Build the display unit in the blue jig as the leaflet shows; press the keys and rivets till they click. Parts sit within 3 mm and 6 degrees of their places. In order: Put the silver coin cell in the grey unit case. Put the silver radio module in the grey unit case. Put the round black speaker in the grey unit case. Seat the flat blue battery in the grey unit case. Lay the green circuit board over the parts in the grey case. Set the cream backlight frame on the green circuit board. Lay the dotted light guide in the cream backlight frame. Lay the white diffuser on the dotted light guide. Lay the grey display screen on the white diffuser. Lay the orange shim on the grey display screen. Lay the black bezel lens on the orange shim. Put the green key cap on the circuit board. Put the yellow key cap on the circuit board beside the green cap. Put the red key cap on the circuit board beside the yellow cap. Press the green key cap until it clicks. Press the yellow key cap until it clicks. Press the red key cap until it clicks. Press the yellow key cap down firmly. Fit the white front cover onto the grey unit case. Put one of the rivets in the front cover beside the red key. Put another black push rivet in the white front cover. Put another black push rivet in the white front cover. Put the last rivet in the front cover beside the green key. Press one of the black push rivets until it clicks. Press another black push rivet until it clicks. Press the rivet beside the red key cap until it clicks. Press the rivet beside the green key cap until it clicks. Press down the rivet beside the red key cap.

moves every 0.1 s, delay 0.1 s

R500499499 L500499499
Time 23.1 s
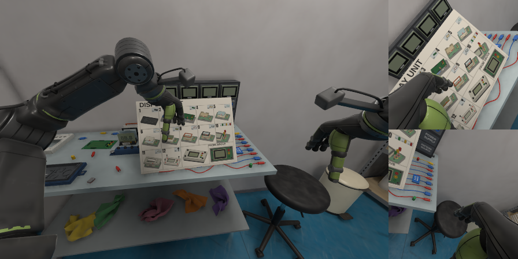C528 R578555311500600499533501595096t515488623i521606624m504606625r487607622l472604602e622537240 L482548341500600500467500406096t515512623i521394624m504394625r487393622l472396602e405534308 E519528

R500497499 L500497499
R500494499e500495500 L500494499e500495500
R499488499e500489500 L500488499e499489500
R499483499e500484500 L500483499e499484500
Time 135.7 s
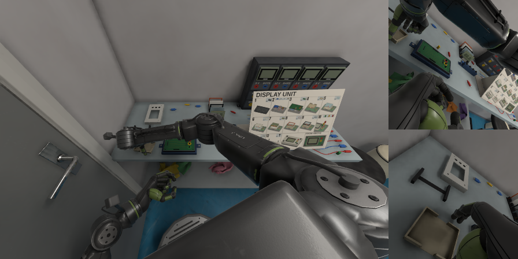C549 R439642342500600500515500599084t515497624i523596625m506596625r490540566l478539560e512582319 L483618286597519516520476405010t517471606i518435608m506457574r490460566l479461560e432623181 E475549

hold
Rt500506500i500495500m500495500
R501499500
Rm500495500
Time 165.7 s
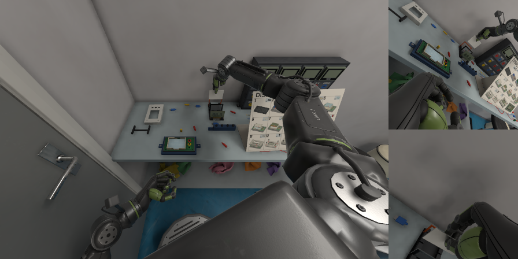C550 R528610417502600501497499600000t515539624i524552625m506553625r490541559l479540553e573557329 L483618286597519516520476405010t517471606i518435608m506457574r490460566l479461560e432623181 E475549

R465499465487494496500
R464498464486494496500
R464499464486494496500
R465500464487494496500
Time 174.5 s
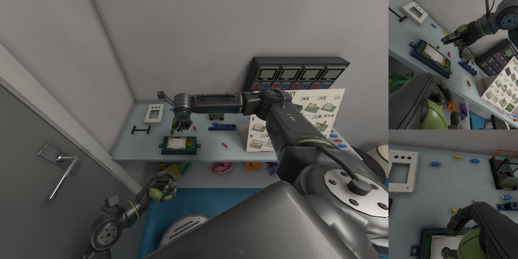C550 R473623351457588480537537585032t515523625i524570625m506571625r490541566l479539559e561566331 L483618286597519516520476405010t517471606i518435608m506457574r490460566l479461560e432623181 E475549

hold
R508499505501498498500t500506500i500495500m500495500
R517498512503496496500
R526497519505494495500i500494500m500495500
R532496523506493494500t500505500i500495500m500495500
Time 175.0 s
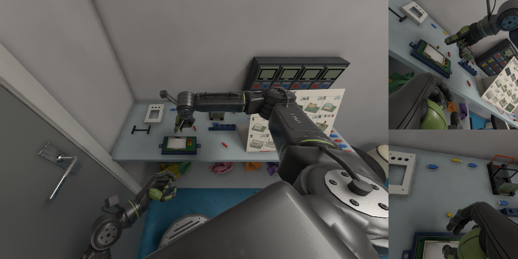C550 R478623355462590481535533588023t515528625i524566626m506566625r490541566l479539559e564565331 L483618286597519516520476405010t517471606i518435608m506457574r490460566l479461560e432623181 E475549

R536496525507492493500t501503499i499498499m500498499r500500499
R538496527507491492500t501506499i499497499m500497499r500500497l500500498e523489494
R538496528507491492500t500501500r499500500l500499500
R537496528507491492500t500504499i500497500m500497500r500500499l500500499
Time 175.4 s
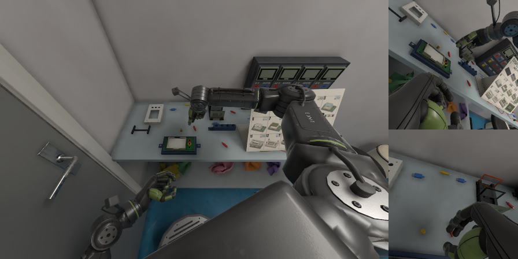C550 R495621368474596486526521594015t515533624i523562625m506563625r490541565l479539558e574562328 L483618286597519516520476405010t517471606i518435608m506457574r490460566l479461560e432623181 E475549

R537496527507491492500r500500497l500501498
R537495527508491492500t500501500i500501500m500501500r500500501l500500501
R538496527508492492500t500503500i500500499m500499500r500500499l500500499e518494491
R537496527507492492500t500497501i500502500m500501500r500500502l500500502e517493491
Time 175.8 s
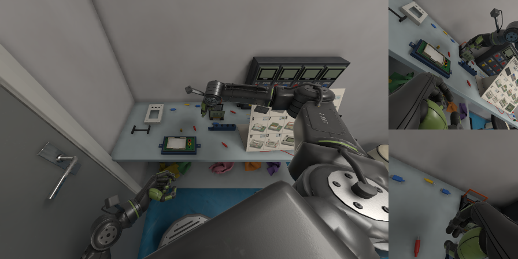C550 R514621383489599495513506599011t515535624i523560624m506561625r490540565l479539558e584559324 L483618286597519516520476405010t517471606i518435608m506457574r490460566l479461560e432623181 E475549

R535496525507491493500i501501501m500500501r500500501l500500501e516494491
R533497523507492493500r500500502
R526497518505494495500
R517497513504496496500
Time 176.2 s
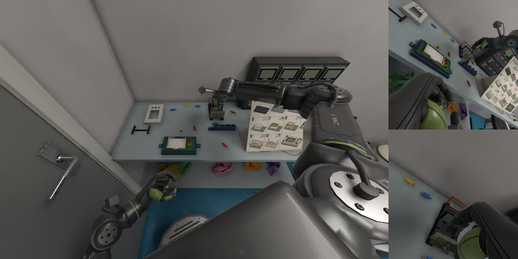C550 R527620393498600503502497600014t515533624i524562625m506561626r490540566l478539559e589557321 L483618286597519516520476405010t517471606i518435608m506457574r490460566l479461560e432623181 E475549

R509497506
hold
R499499499500500500500
hold
